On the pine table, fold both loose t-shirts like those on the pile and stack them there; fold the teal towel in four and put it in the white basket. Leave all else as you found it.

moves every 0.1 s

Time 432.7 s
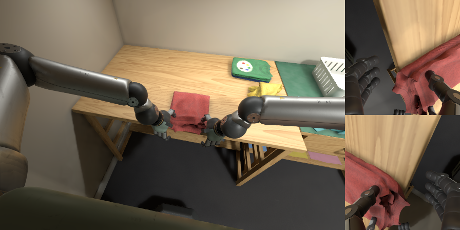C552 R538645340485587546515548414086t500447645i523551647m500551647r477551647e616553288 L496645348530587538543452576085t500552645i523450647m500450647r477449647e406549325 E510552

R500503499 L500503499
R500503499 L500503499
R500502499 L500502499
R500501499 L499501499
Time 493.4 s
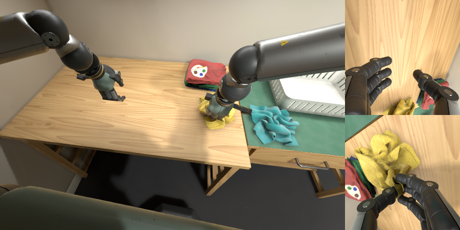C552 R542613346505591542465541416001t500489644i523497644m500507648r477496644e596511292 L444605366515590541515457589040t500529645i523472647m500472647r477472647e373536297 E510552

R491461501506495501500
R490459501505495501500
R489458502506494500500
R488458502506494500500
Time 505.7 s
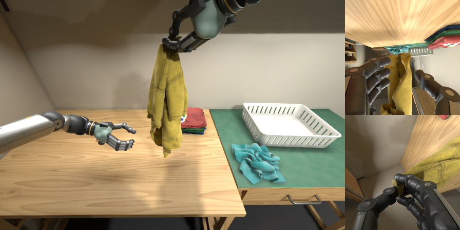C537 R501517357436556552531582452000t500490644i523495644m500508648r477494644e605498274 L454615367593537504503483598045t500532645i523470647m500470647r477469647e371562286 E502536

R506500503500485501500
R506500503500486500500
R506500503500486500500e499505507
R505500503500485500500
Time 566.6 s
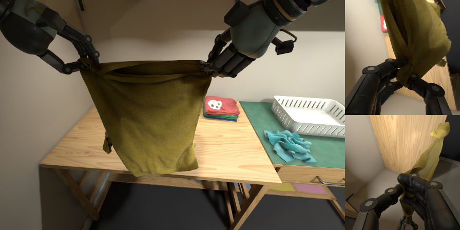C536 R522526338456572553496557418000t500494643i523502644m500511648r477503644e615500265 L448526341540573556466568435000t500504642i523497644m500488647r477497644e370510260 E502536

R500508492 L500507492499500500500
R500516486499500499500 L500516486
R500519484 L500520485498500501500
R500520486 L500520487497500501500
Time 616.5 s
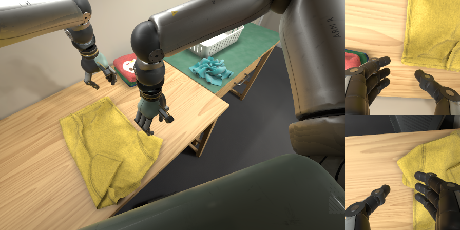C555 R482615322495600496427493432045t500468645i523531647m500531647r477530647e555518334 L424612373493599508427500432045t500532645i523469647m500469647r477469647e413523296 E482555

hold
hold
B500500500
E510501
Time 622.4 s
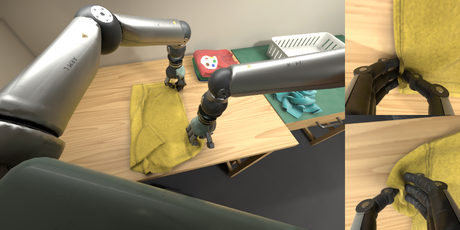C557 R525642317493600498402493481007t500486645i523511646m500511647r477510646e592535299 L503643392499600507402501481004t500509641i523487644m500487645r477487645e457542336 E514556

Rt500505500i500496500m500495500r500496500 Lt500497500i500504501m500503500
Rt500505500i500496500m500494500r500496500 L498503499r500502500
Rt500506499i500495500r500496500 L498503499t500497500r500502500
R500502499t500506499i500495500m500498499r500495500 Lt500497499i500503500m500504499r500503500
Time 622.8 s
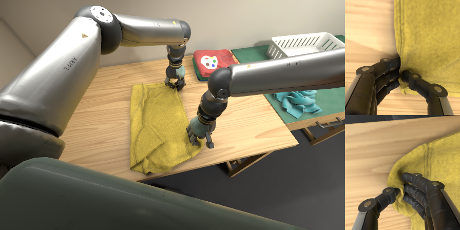C556 R525641317492600498402492481002t500488646i523507647m500508648r477506647e592535299 L503643392499600507402501481001t500507641i523489645m500488646r477490645e457542336 E514556

Rt500502499i500495500r500495500 Lt500496499i500503500
Ri500494500r500495500 Li500503500m500505499
R500502499i500494500 Li500503500r500502500
Rt500507498i500498499m500496499r500498499
Rt500512496i500496498m500493498r500497498 Lt500496498i500502500
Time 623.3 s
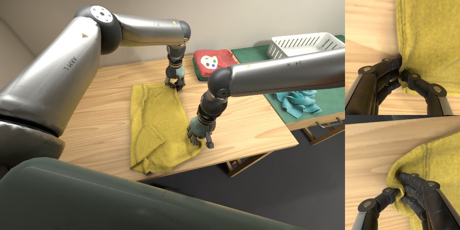C557 R525641317492600498402492481003t500489646i523504647m500509647r477502647e592535299 L503643392499600507402501481001t500506642i523492644m500488646r477492645e457542336 E514556

Rt500515494i500495497m500491497r500495497 Lm500506498r500502499
Ri500494497
hold
Li500501500
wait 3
R500495500 L497498498
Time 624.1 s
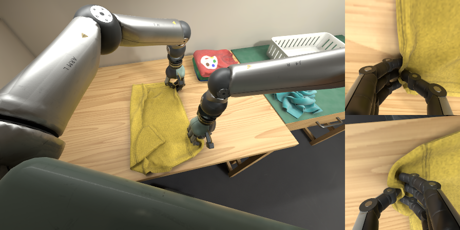C557 R525641317492600498402492481002t500490646i523503646m500509648r477500645e592535299 L503643392499600507402500481000t500506642i523493644m500488646r477494644e457542336 E514556

R499488501 L496493498
R496483500 L497490499501500501500
R495482498500501500500t500513494 L497489498
R493482498 L496489497
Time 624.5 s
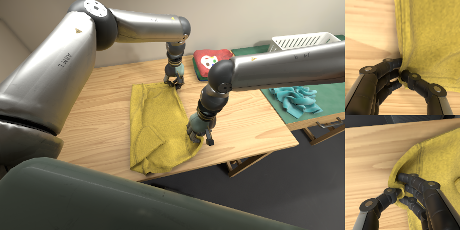C557 R524635317492600498402492481002t500490645i523502646m500510648r477498645e592532298 L502639391498600507402500481000t500506642i523494644m500488646r477494644e455539336 E514556

R491483497500500501500 L495489498
R489483497 L494491497
R487483497500500501500 L492491497
R483485496 L490491497
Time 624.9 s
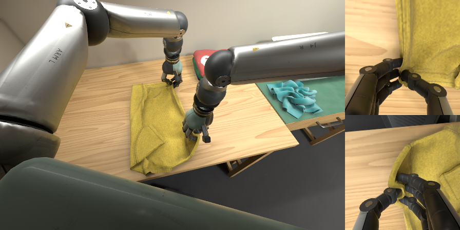C557 R519628316491600498402491481002t500491645i523501646m500510648r477498645e590528298 L499635391498600507402500481000t500506642i523494644m500488646r477494644e451536336 E514556

R481486495500500501500 L490491497
R479487495e486494504 L488493496
R477489494500500501500e485492504 L488494496
R475492494500500502500 L487495496
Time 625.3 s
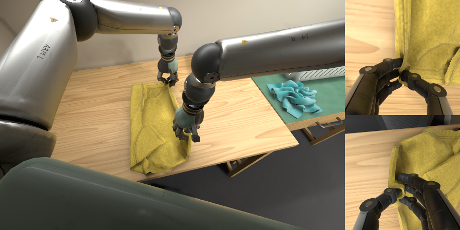C557 R508622314489599498402489481002t500491645i523501646m500510648r477498645e584525300 L494632390498600507402500481000t500506642i523494644m500488646r477494644e445534336 E514556

R477495494 L487496496
R486497496 L492497497
hold
L501499499
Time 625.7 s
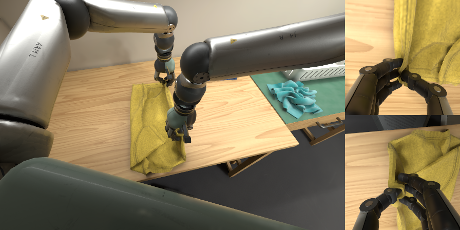C557 R503621313489599498402489481002t500491645i523501646m500510648r477498645e579525301 L491631389498600507402500481000t500506642i523494644m500488646r477494644e442533336 E514556

hold
hold
hold
hold
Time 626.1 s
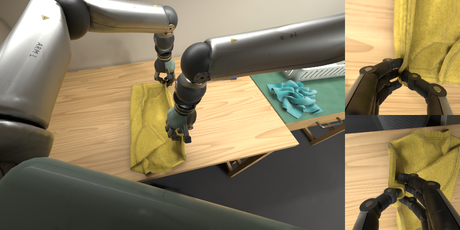C557 R503621313489599498402488481002t500491645i523501646m500510648r477498645e579525301 L491631389498600507402500481000t500506642i523494644m500488646r477494644e442533336 E514556

R500500499
R494500498 L497498498
R483499495499500501500 L492497497
R476500493499499502500 L488498496500500499500
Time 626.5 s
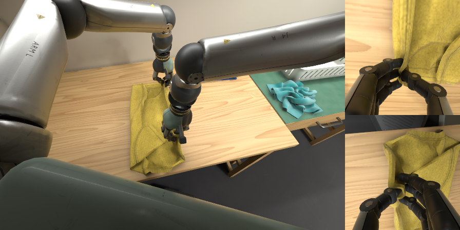C557 R498621312487599497403487481002t500491645i523501646m500510648r477498644e576525302 L488631389498600507402500481000t500506642i523494644m500488646r477494644e440532336 E514556

R474504493 L487500496
R476507494500500501500 L487502497
R479509494 L489504497
R483511495500500502500 L491505496
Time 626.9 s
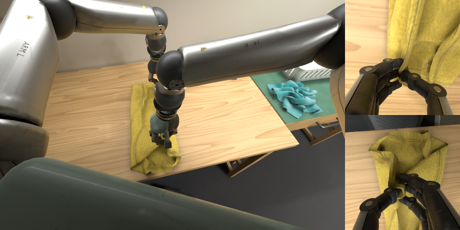C557 R488625310486599496403486481002t500491645i523501645m500510648r477498644e568528305 L483633388499600507402500481000t500506642i523494644m500488646r477494644e434533335 E514556

R485512496 L492505496
R488512497 L493506497
R490514496500500501500 L495507498
R492514497e493508502 L496507498e503502501
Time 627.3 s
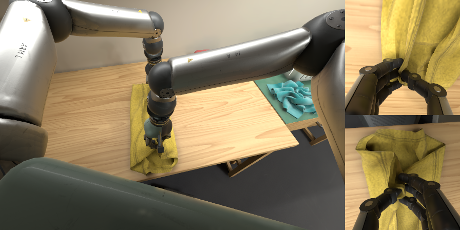C557 R483631309485599496403484481002t500491645i523501645m500510648r477498644e563533306 L481636387499600507402500481000t500506642i523494644m500488646r477494644e432534335 E514556

R494514497500500501500 L497506498
R496514497t500513494 L498505498
R498513498501500501500 L499506498
R499510499 L500505499
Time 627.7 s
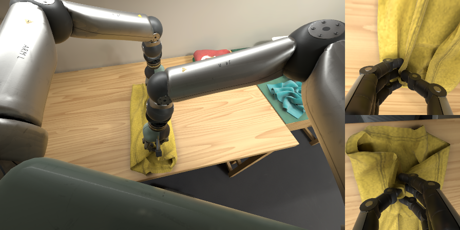C557 R481637308484599497403483481002t500491645i523501645m500510648r477498644e561537307 L480639387499600507402500481000t500506642i523494644m500488646r477494644e431535335 E514556

R500505499500500501500
hold
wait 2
R501499499
hold
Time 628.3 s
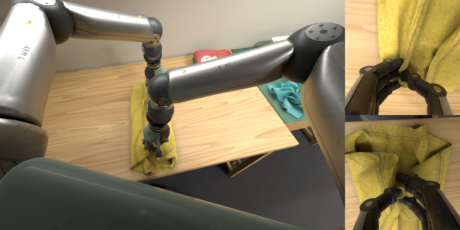C557 R481638308483598496403483481002t500491645i523501645m500510648r477498644e561538307 L480639387499600507402500481000t500506642i523494644m500488646r477494644e431535335 E514556

R502499498 L501498498
hold
R501499499
hold
hold
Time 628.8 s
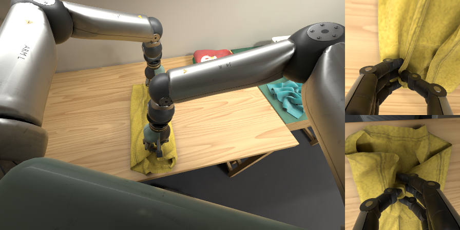C557 R481638308483598496403483481002t500491645i523501645m500510648r477498644e561538307 L480639387499600507402500481000t500506642i523494644m500488646r477494644e431535335 E514556

hold
R502499499 L501499499
R504499500 L501499500499500501500
Rt500509495i500500499m500492496r500502500 Lt500498500i500499501m500505499r500499501
Rt500501498i500506501m500497498r500509502 Lt500503502i500496502m500502500r500496502
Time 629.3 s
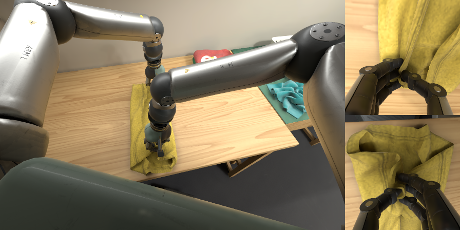C557 R482638308483598496403482481002t500491645i523502645m500511648r477499645e562538307 L480639387498600506402499481001t500506642i523493645m500488646r477493645e432535336 E514556

Rt500496499i500510501m500501498r500513502 Lt500507503i500495502m500500501r500495502
Rt500495500i500510501m500501499r500512502 Lt500507503
Ri500508501m500501499 Lt500507502r500497501
Ri500503501 Li500497501m500499500r500497501
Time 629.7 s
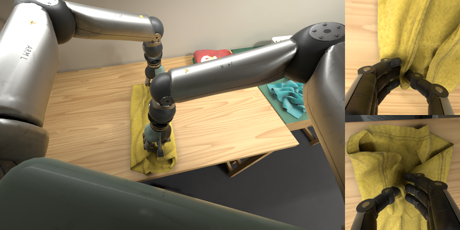C557 R482638308483598496403483481007t500487645i523512647m500512646r477511647e562538307 L480639387498600506402499481008t500513645i523489646m500488647r477489646e433535336 E514556

Rt500496500i500504500m500503500r500504500 Lt500505501i500495501m500497500r500495501
Rm500504500 Lt500503500i500496500r500496500
Rm500503500r500503500
hold
hold
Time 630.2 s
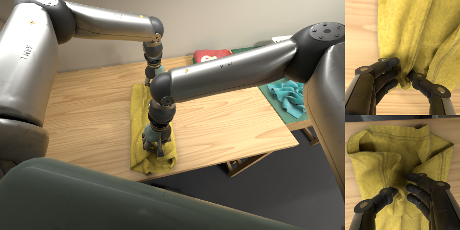C557 R482638308483598496403483481014t500483645i523515646m500515646r477515647e562538307 L480639387498600506402499481014t500517645i523485646m500485647r477485647e433535336 E514556

Rt500498500i500502500m500502500r500502500 Lt500502500i500498500m500498500r500499500
Rt500496500i500504500m500504500r500504500 Lt500504500i500496500m500496500r500496500
hold
hold
R500499499 L499498498
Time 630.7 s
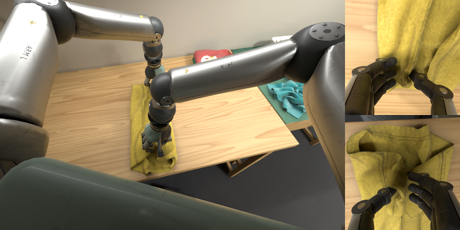C557 R482638308483598496403483481021t500480645i523519646m500519646r477519647e562538307 L480639387498600506402499481021t500520645i523481646m500482647r477481647e433535336 E514556

R494499498 L494498497500500502500
R488499496 L488498496500500503500
R484499495 L484498495
R484499495 L483498495500500501500
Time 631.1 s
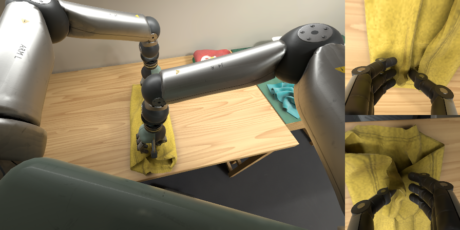C557 R476638307483598496403483481022t500480645i523519646m500519646r477519647e557539307 L474639386496600506402497481022t500520645i523481646m500481647r477481647e430534335 E514556

R484499496 L482499495
R484499496 L483499495
R485499496 L484499495
R488498496t500499500i500501500m500501500r500501500 L485498496t500501500i500499500m500499500r500499500
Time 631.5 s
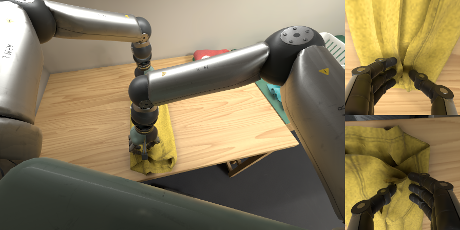C557 R469638306483598496403483481022t500480645i523519646m500519646r477519647e551539307 L467639384495600506402496481022t500520645i523481646m500481647r477481647e423534334 E514556

R491492497 L487492496500500498500
R494484498t500498500i500502500m500502500r500502500e494488498 L489483496500500497500t500502500i500499500m500498500
R498472500t500496500i500503500m500504500r500503500 L491471494t500504500i500497500m500496500r500497500
R501465502i500503500m500503500r500503500 L494465493500500499500i500497500r500497500
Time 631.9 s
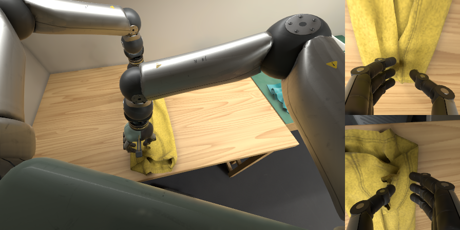C557 R467629306483598496403483481027t500477645i523521647m500522647r477521647e549535306 L462630383498600506402500481027t500523645i523479646m500478647r477479647e415530331 E514556

R503475501 L498476495e496486495
Rt500499500 Le502494499
L501499499
hold
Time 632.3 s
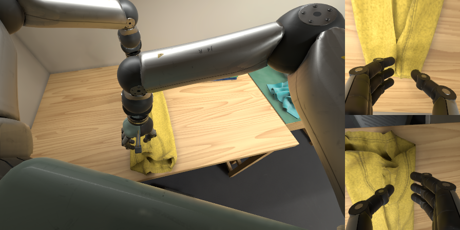C557 R468625307483598496403482481030t500475645i523523647m500523647r477523647e550531306 L461626382499600506402500481030t500525645i523477647m500477647r477477647e413526329 E514556

hold
hold
hold
hold
R500499499
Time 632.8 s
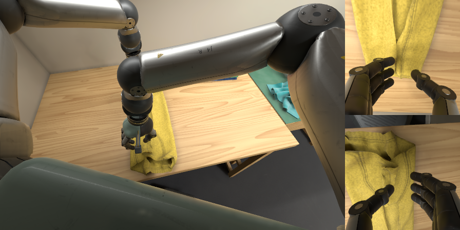C557 R468625307483598496403483481030t500475645i523523647m500523647r477523647e550531306 L461626382499600506402500481031t500525645i523477647m500477647r477477647e414526329 E514556

hold
hold
hold
R510498498501499500500 L501497499501505500500
R519496498502497500500t500499500i500501500m500501500r500501500 L501495500501510500500i500499500r500499500
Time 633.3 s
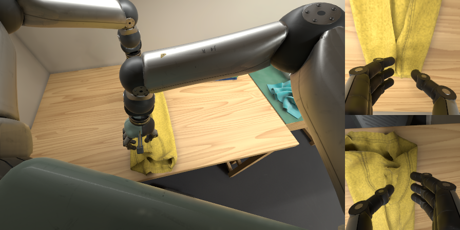C557 R469624306483598497403483480030t500475645i523523647m500523647r477523647e552531306 L462626382499600507401500484031t500525645i523477647m500477647r477477647e413526329 E514556

R524495497502495500500 L502493500500512499500
R524495497501495500500 L502493500500512499500t500501500
R524495497501495500500 L501493500501513499500
R524494496501496499500 L501493499501513499500
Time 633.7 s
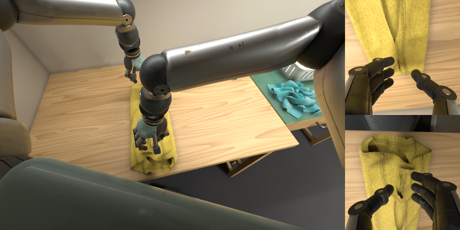C557 R480622306483599498405483472031t500475645i523524647m500524647r477524647e561529306 L462623383502600508400502505031t500525645i523477647m500477647r477476647e412525328 E514556

R525494496502495499500 L500493499501513500500
R525494497502495500500t500499500i500501500m500501500r500501500e522491495 L501493500501513500500i500499500m500499500r500499500
R527495497501495500500 L502493500500514499500
R527495498501495500500 L502493500500514499500t500501500
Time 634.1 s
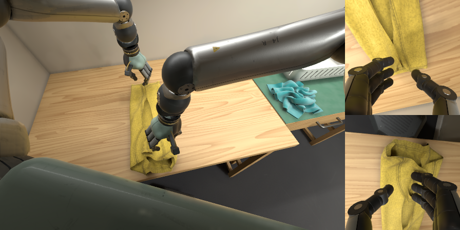C557 R490620305484599499407484466032t500474645i523524647m500524647r477524647e572525304 L462620383504600508403502523032t500526645i523476647m500476647r477476647e411523327 E514556

R526495500502495500500 L501494500501514499500
R526495502502494499500t500499500m500501500 L502494500501515499500i500499500m500499500r500499500
R526496504502494499500 L503495500500516499500
R525497506502494500500i500501500m500501500r500501500 L504496500500516499500t500501500i500499500e500503501
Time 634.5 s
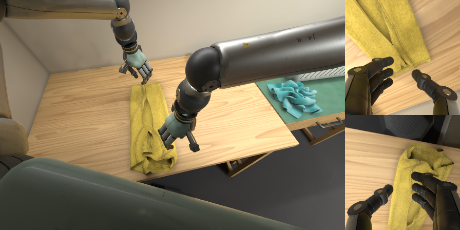C557 R503618306484599501411486456034t500473645i523525647m500525647r477525647e582523300 L463618384508599507412503547034t500526645i523475647m500475647r477475647e410522326 E514556

R526497510502494500500 L505496499501516499500
R525496512502494500500t500499500m500501500 L507496499501517499500t500501500i500499500m500499500r500499500
R525496514502494500500i500501500 L510496499501517499500
R526497515502494499500t500499500i500501500m500501500r500501500 L512497498501517499500t500501500i500499500
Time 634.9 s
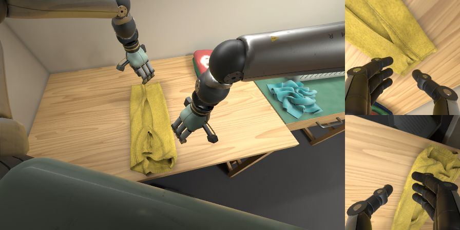C557 R514617313484599502416487448036t500473645i523526647m500526647r477525647e593522296 L467617384511599506427504568035t500527645i523474647m500474647r477474647e410522327 E514556

R525497517502493499500 L513497498501518499500r500499500
R524497519502493500500t500499500i500501500m500501500r500501500e516496490 L515497498501518499500t500501500i500499500m500499500e508506505
R524498520503494500500 L517497497500517499500
R522498520503494500500t500499500i500501500m500501500r500501500 L517498497500517499500t500501500
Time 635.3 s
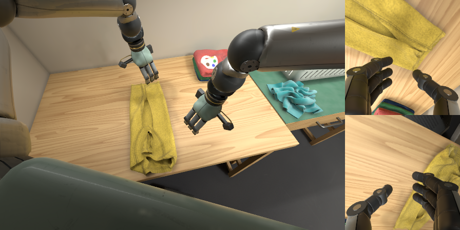C557 R523616320484599504421490440037t500472645i523526647m500527647r477526647e600521291 L472616383514599504445504584036t500528645i523474647m500474647r477474647e413522328 E514556

R520498520502493500500t500499500 L519497498501518499500i500499500m500499500r500499500
R519497521502493500500t500499500i500501500m500501500r500501500 L519498497501518499500
R517498520503494499500t500499500 L518498497501517499500t500501500i500499500
R515499519503494499500t500499500i500501500m500501500r500501500 L518499497501517499500
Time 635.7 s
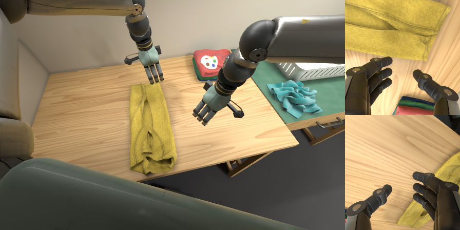C557 R531616330484599506427492432038t500471645i523527647m500527647r477527647e603521289 L480616382516599501470504595038t500529645i523473647m500473647r477473647e418521330 E514556

R512499518502494500500t500499500 L518499498501517499500t500502500i500499500m500499500r500499500
R510499518502494500500t500499500i500501500m500501500e498498501 L517499498501516499500t500501500
R508499518502495500500t500499500i500501500r500501500 L517499498500515499500t500501500i500499500m500498500r500498500
R506499519502495500500t500499500 L517500498500515499500r500499500
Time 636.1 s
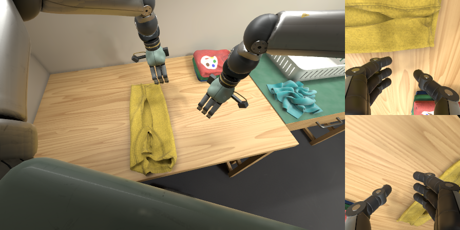C557 R536616339483598507434494425040t500470645i523528647m500528647r477528647e603521289 L489616382517598497497503600040t500530645i523472647m500472647r477472647e425521331 E514556

R504501520502495500500t500499500i500501500m500501500r500502500 L518500498501515498500t500501500i500499500r500499500
R503500521503495499500t500499500 L519500497501514498500
R502500520503495499500t500499500i500501500m500501500 L518500498501513499500t500502500i500499500r500499500
R501500520502495500500t500499500 L518500498501514499500t500501500
